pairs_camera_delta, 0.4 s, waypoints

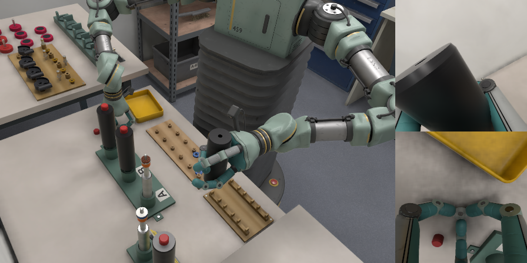R -291 -12 1242, -7 72 69, 50 63 -60, 19, tips 0 -18 132, 15 8 132, -15 9 132. L -3 76 714, -86 31 -40, -50 -62 60, 30, tips 0 -14 123, 19 -14 147, -28 -14 147. Base. Camera 871, 7 -72 -69

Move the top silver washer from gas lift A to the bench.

R: position x=+0 y=+0 z=+0 rotation rx=+0.3 ry=-0.2 rz=-0.4 grip=+7 thumb thumb_x=+0 thumb_y=-4 thumb_z=+0 index index_x=+4 index_y=+2 index_z=+0 middle middle_x=-3 middle_y=+2 middle_z=+0 | L: position x=+1 y=+0 z=+0 rotation rx=+0.2 ry=+0.2 rz=-0.2 grip=+6 thumb thumb_x=+0 thumb_y=-14 thumb_z=-13 index index_x=-1 index_y=+16 index_z=-2 middle middle_x=-3 middle_y=+8 middle_z=-1 | base forward=+0 left=+0 turn_left=+0.0
